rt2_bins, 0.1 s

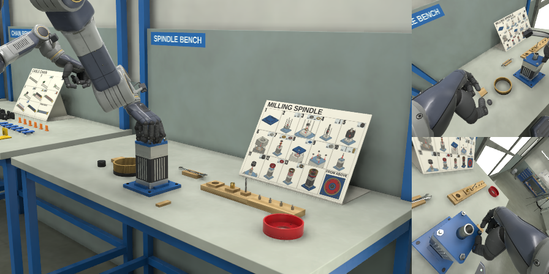R 477 -32 1011, -1 0 -100, 28 -96 0, 10, tips 18 29 107, 18 64 108, 6 44 74, -10 41 64, -22 40 57. L 463 353 1152, -8 -33 -94, -97 25 -1, 8, tips 18 -30 106, 18 -64 108, 6 -43 74, -10 -40 66, -21 -39 59. Base. Camera -478 -1222 1382, 70 68 -22, 70 -71 1

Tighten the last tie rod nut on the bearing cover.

0 128 128 129 128 128 128 231 128 128 128 128 128 128 128 128 128 128 128 128 129 128 129 128 128 128 128 128 128 232 128 128 128 128 128 128 128 128 128 128 128 128 128 128 128 128 128 128
